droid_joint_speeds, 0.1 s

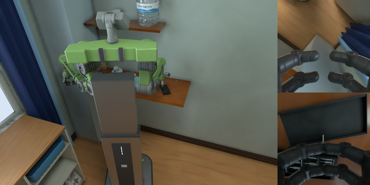R joints 16 -17 61 60 131 132 -66, 463 -311 965, -1 0 -100, -100 -2 1, 0, tips 18 -7 130, 18 7 130, -18 6 130, -18 -6 130. L joints 45 -15 72 62 105 165 -10, 368 484 1070, 1 0 -100, -34 94 0, 14, tips 18 15 131, 18 -14 130, -18 -14 130, -18 15 130. Torso joints 844. Base. Camera -1094 -211 2093, 79 5 -61, 3 -100 -4

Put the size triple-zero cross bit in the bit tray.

[-0.26, 0.11, 0.11, -0.34, 0.13, -0.21, -1.52, 1.00, 0.000, 0.000, 0.000, 0.000, 0.000, 0.000, 0.000, 0.000, 0.000, 0.000, 0.000, 0.000, 0.00, 0.00, 0.00, 0.00, 0.00, 0.00, 0.00, 0.89, 0.000, 0.000, 0.000, 0.000, 0.000, 0.000, 0.000, 0.000, 0.000, 0.000, 0.000, 0.000, 0.000, 0.000, 0.000, 0.00]
